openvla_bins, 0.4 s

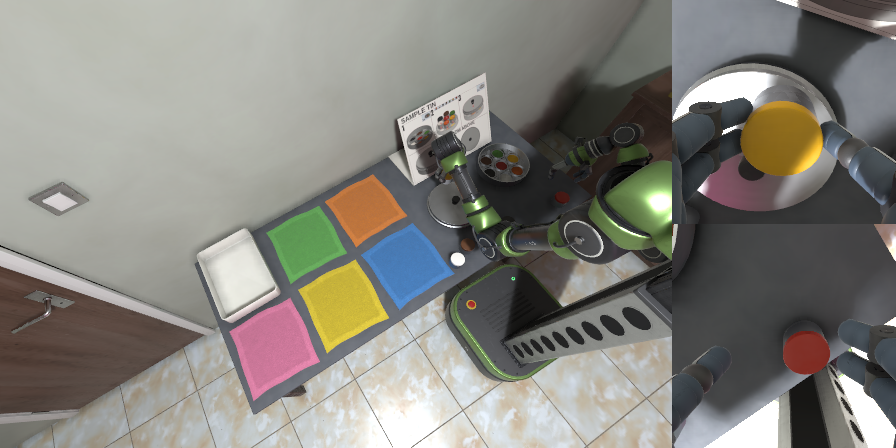R 851 -177 1217, 11 45 89, 99 4 -14, 69, tips 0 -44 145, 12 43 147, -12 42 147. L 433 -197 1276, 10 45 89, 75 -62 23, 42, tips 0 30 145, 12 -28 146, -12 -30 147. Base. Camera 1980, -10 -45 -89

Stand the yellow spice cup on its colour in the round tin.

128 128 128 128 128 128 141 128 128 128 128 128 128 128 128 128 178 114 129 133 151 172 56 128 128 128 128 128 128 128 128 128 128 128 128
